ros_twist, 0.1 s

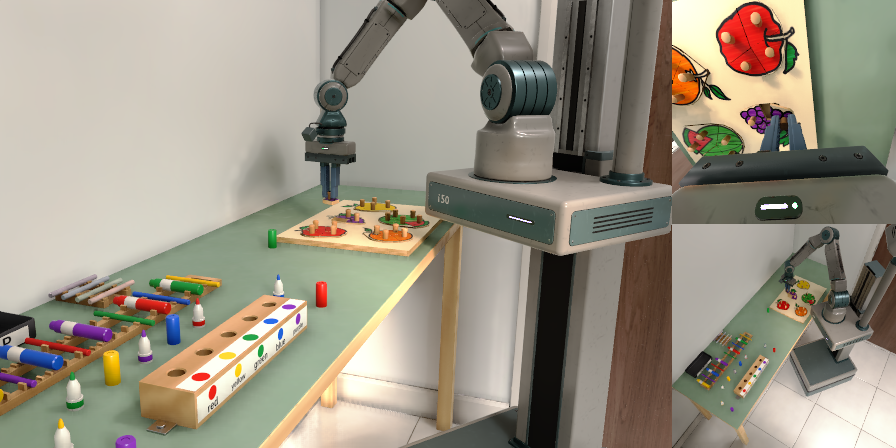R 230 -402 81, 0 -1 -100, 53 -85 1, 11. Base. Camera 982 878 369, -50 -83 -24, -86 51 1

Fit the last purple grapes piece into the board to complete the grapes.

twist: {linear: {x: -0.040, y: 0.026, z: -0.062}, angular: {x: -0.01, y: 0.01, z: 0.94}}
gripper: {position: 0.000}
cmd_vel: {linear: {x: 0.000, y: 0.000}, angular: {z: 0.00}}
